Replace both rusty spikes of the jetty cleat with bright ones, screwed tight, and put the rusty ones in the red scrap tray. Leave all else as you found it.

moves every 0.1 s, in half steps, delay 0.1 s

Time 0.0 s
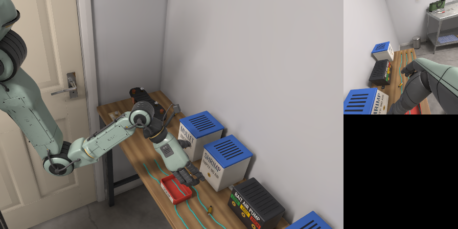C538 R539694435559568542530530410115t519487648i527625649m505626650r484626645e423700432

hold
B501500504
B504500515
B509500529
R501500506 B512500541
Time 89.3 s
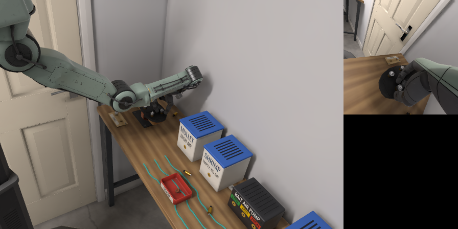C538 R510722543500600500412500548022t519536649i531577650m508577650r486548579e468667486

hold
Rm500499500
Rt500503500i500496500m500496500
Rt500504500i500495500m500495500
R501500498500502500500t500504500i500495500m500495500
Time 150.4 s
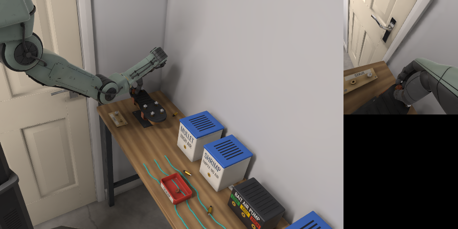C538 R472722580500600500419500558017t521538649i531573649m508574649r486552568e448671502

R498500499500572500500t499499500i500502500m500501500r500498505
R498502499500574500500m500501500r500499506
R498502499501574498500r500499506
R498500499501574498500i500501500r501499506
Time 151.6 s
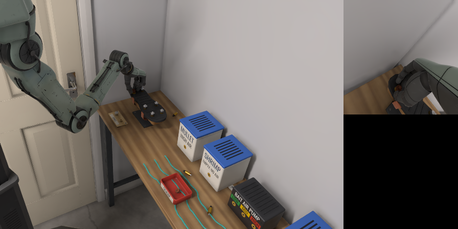C538 R471721580500600500561500579022t520536648i531576649m509577649r487548580e421694481

R502502501500518500500
R500502500500508500500
hold
hold
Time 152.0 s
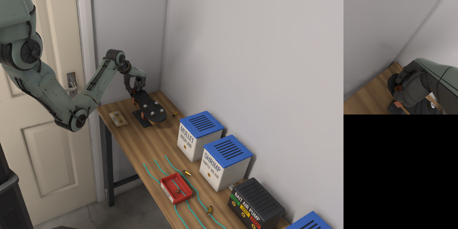C538 R471721580500600501571500570022t520536648i531576649m509577649r487548580e420694482

R500502500t500502500i500499500m500498500
R500506500t500504500i500496500m500496500
R500506500
R500504500t499503500i500496500m500496500
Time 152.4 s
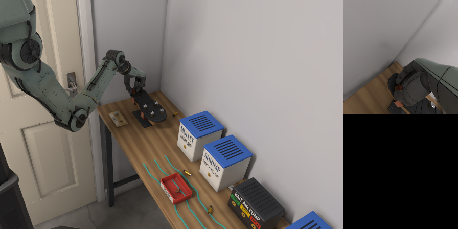C538 R471722580500600500571500571019t520537648i531575650m509575649r487548580e419694482

R500502500500498500500t499503500i500496500m500496500
Ri500496500m500501500
R500500500500498500500t500499500i500496500
R500500500500494500500t500502500i499500500m499498500
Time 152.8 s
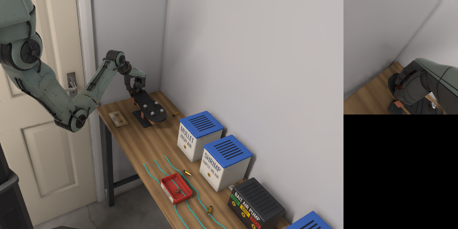C538 R471722580500600500570500571012t519540649i531570650m509573650r487548580e419694482

R500500500500480500500t501507498i499498499m499495499r500500498
R500500500500466500500t501510497i499497498m500494498r500500496
R501500498500450500500i499496498
R501500498500438500500t500510497i499495498m500495498r500500496
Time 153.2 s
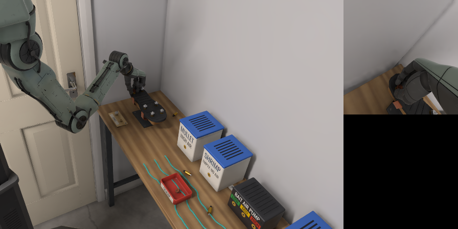C538 R471722580500600500559500581010t520541648i531570650m508571650r487548578e421694481

R502500501500434500500t499510497r500500497
R502500501499432502500t499511497i499494499m499494498r500500497
R502500501500430503500r500501497
R502500501502430501500r500501497
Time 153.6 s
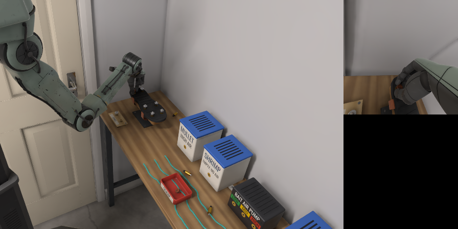C538 R472722580500600499506500600009t521542648i531569649m508571649r487549573e427692482

R502500501500428500500t499512496i499496498r500501497
R502500501499426502500
R502500501499424502500r500501497
R500500503499424502500
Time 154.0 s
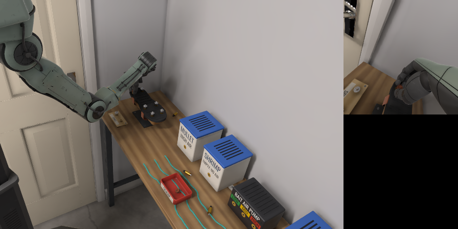C538 R472722580500600500451500587009t521542648i531569649m507570649r487550570e437685489

R500500503499426502500
R500500503500430500500t498512496r500501499
R499498504500434500500
R499498504498446499500
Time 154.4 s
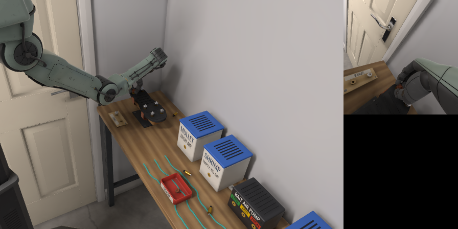C538 R472722580500600501412500548009t521542648i531570649m507570649r487551568e447672501

R498498503498462499500
R498498503497480500500t497511497
hold
hold
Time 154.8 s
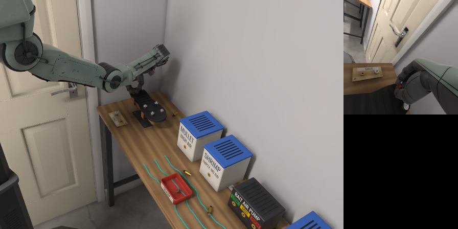C538 R472722580499600500403499526009t521542648i531570649m507570649r487551567e451662509

Rt497511496i499496499
Rt498505498i500498499m500498499
Rt501500500i500500499m500499500
R498500503501506498500t500499500i500501500m500501500
R499500502501514498500
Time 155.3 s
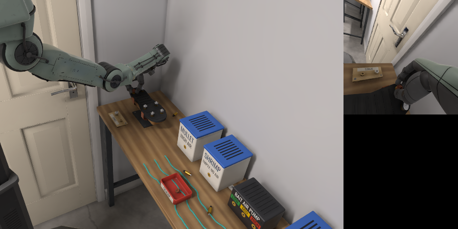C538 R472722580500600500403500526011t521540649i531570649m507571650r487551567e452661509

R500500500498524499500t499500500i500501501m500502500
R500502500497536500500t499499500i500502500m500502500
R498502499500550500500t499497500i500504500m500504500
R498502499500564500500
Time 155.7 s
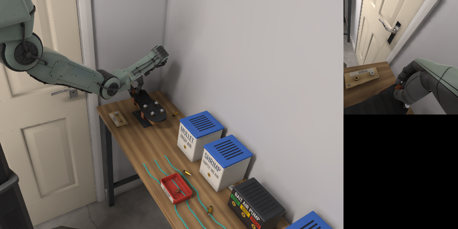C538 R472722581500600500412500547015t520538649i531572649m507573649r487551567e449667505

R497500498500570500500i500502500
R498500499500572500500i500501500m500502500r500498505
R498502499500574500500i500501500r500499506
R498502499501576498500m501501500r500500508
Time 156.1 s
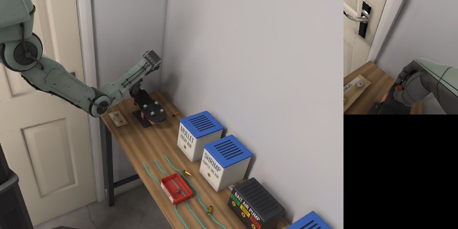C538 R472722580500600499449500586020t520536649i531575649m507576649r487550570e441681493

R498500499501574498500r500499507
R498498499500572500500r500499506
R497498500500570500500r500498504
R499498502500568497500i500501500
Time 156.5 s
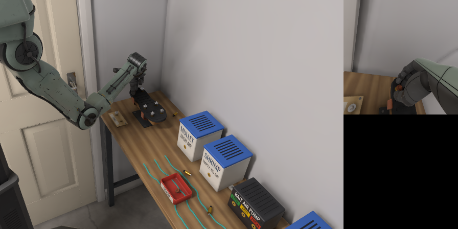C538 R472721580499600500505500600021t520536649i531576649m508576649r487549578e430691483

R499498502500568497500
R499498502500568500500
R497500500500562500500
R498500499498546499500
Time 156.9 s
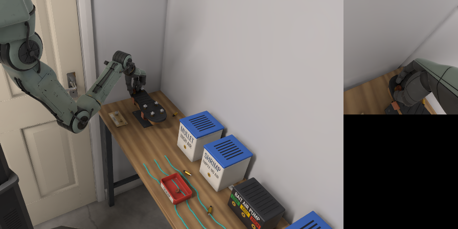C538 R471721580499600501554500584021t520536649i531577650m508576649r487548580e422694481

R500500500498530499500
R500500503498518499500
R500500500498508499500
R500500500
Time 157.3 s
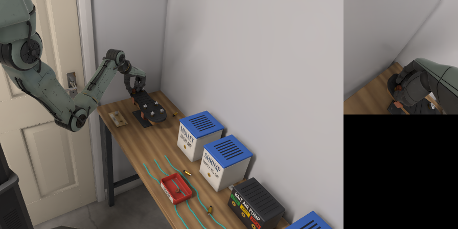C538 R471721580500600500571500571021t520536649i531577650m508576649r487548580e420694482

hold
hold
R500504500t499501500
R500506500t499504500i500497500m500496500
R500506500t500505500i500496500
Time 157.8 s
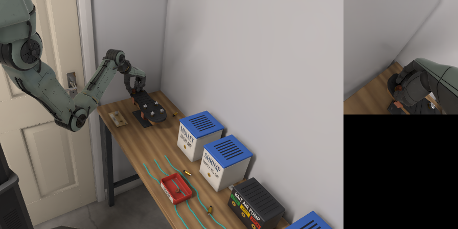C538 R471721580500600500571500571021t520537649i531577650m508576649r487548580e420694482

R500504500t500505500m500496500
Rt500505500i500496500m500496500
R500500500500498500500t500499500i500496500m500501500
R500500500500496500500m500501500
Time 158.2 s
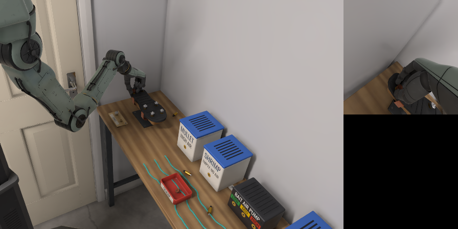C538 R471722580500600500570500571013t519540649i531572650m508572650r487548580e419694482

R500502500500494500500i500496501
R501500498500482500500t500504499i499500500m500498500
R501500498500468500500t501510498i499498499m500496499r500500498
R501500498500454500500t501515496i499495497m499494498r500500496
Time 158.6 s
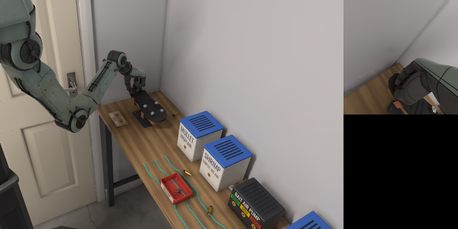C538 R471722580500600500562500578012t520540649i531571651m508573650r487548580e420694481

R501500498500440500500t501514495i499493497m499494497
R502500501500434503500t500513496r500500496
R503500502500432503500m500494497r500500497
R502498501500430500500m500494498r500500497
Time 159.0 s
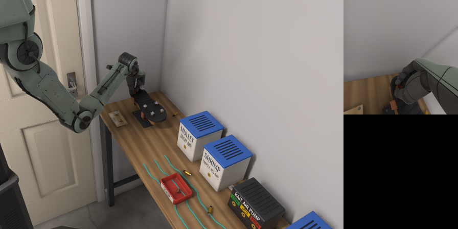C538 R471722580500600500521500598009t520542648i531570649m507571649r487548575e425693481

R502498501500430500500t500513496r500501497
R503498502502430501500
R502500501500432503500r500501497
R502498501499444502500
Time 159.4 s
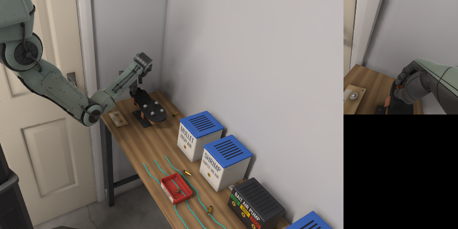C538 R472722580501600500468500595009t520542648i531570649m508571649r487549571e434688486

R500498503499458502500t499513496r500501497
R500498503500478500500
hold
R499498502500500500500m500495498r500502499
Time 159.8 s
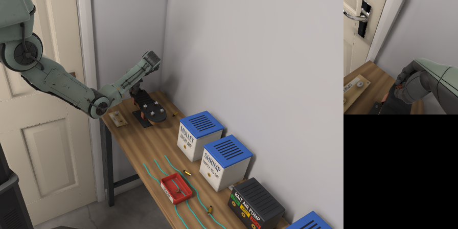C538 R472722580500600500444500583009t520542648i531570649m508571649r487550568e440682492

hold
Rt499511497i499496499m500496498r500501499
Rt499504499i500498500m500498500r500499500
Rt500499500i500501500m500501500
R500500503500506500500r500499501
R499500502500512500500
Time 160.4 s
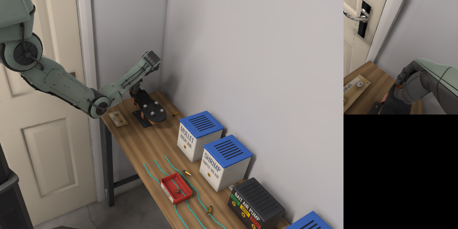C538 R472722580500600500445500583011t521540649i531570650m508572650r487551568e440682492

R500500500500524500500t500500499i500501500m500501500
R500500500500536500500t500498500i500503500m500503500
R498500499500552500500t500497500i500505500m500504500
R498500499500566500500t500497500m500503500
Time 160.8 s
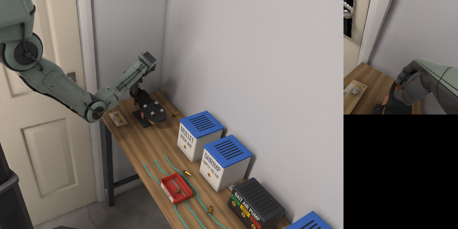C538 R472722580500600500465500594015t520539649i531573649m508574649r487551568e437685489

R498500499500572500500i500502500r500499501
R497498500500572500500t499499500m500501500r500498506
R497496500500570500500i500501500r500498507
R500496500500570497500r500499507
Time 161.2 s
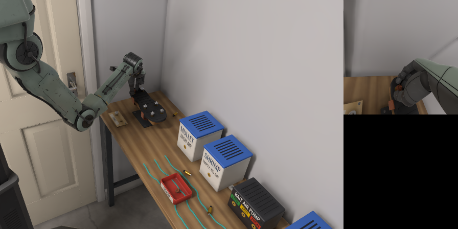C538 R472721580499600500519500598021t520536649i531576649m508576649r487549572e428692482

R500498500500566497500r500500506
R497498500500552500500
R497498500498538499500r500500503
R500498500498522499500
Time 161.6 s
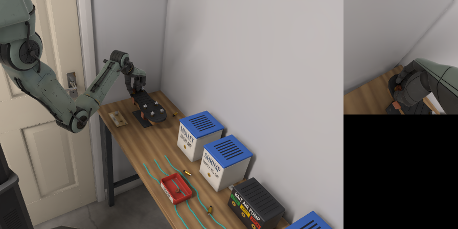C538 R471721580499600501560500580022t520536649i531577649m508576649r487548579e421694481

R502500501498510499500
R500500500500504500500
R498500499500502500500
hold
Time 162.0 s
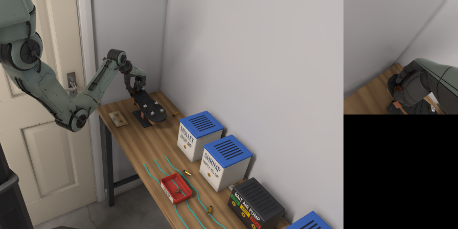C538 R471720580500600500567500575022t520536649i531577649m508576649r487548580e420694482

hold
R500504500t500502500m501499500
R500506500t500505500i500497500m501496500
R500506500500498500500t500505500
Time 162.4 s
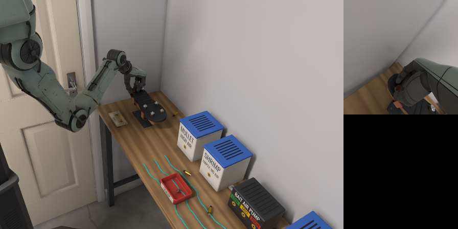C538 R471721580500600500567500575020t520537649i531577649m508576649r487548580e420694482

R500506500t500505500i500496500m500496500
Rt500505500i500496500m500501500
Rt500499500
R500500500500498500500i500496500
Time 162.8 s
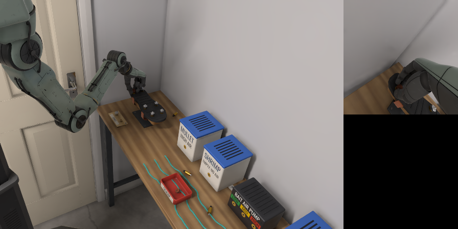C538 R471722580500600500566500575012t520541649i531572650m509573650r487548580e420694482

R502500501500492500500t500504499i499500500m500499500
R502500501500482500500t500511497i499497499m499496499r500500498
R500500500500468500500t501514496i499496498m499495498r500500496
R501500498500452500500t501514496i499495498
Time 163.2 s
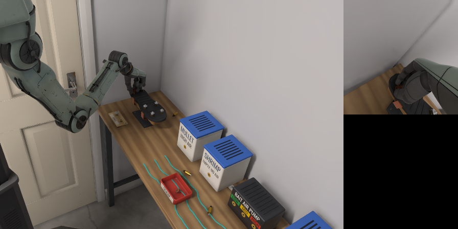C538 R471722580500600500558500582011t520542649i531571650m508573649r487548579e421694481

R503500500500440500500t501515495i499494498m500494498r500500496
R503498502502432501500t500516495i499493498m500493498r500500497
R502498501502430501500r500500497
R502498501500430500500r500501497
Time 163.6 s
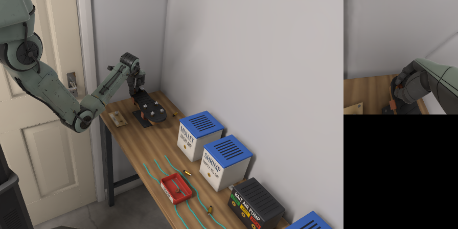C538 R471722580500600500514500599009t521543649i531570649m508572649r487548574e426693481

R503498502499430502500m500494497r500501497
R503498502500428503500
R502498501502430501500i498495498r500501497
R500496503500444500500
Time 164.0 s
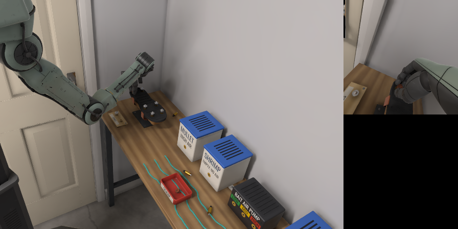C538 R472722580500600500461500592009t520543649i531570649m508572649r487549571e436687487

R500494503499460502500
R500494503499476502500r500501498
R500492503
hold
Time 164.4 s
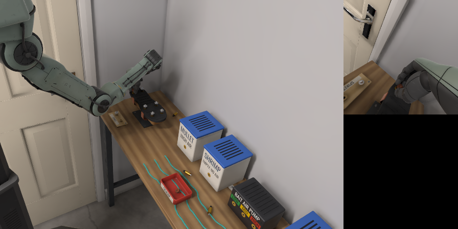C538 R472721580500600500438500579009t520544648i530571649m508573649r487551568e442680493

R498498499
hold
hold
R500488500500506500500t499514495m500492497r500501500
